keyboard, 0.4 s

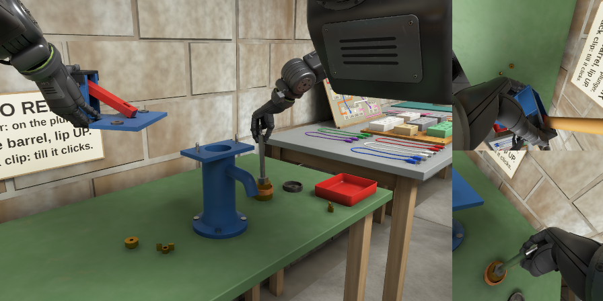R 100 234 948, 0 100 0, -75 0 66, 1, tips 12 33 103, 23 52 106, 4 41 101, -9 36 47, -18 35 42. L -281 70 665, 14 8 99, -5 -99 9, 81, tips 13 10 103, 19 -95 102, 4 -94 105, -9 -96 100, -24 -82 89. Base. Camera 414, -1 27 96, 100 2 0

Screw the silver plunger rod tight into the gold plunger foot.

R> w1 e15 x1 thumb 1 1 1 middle 0 -5 -3 L> x3
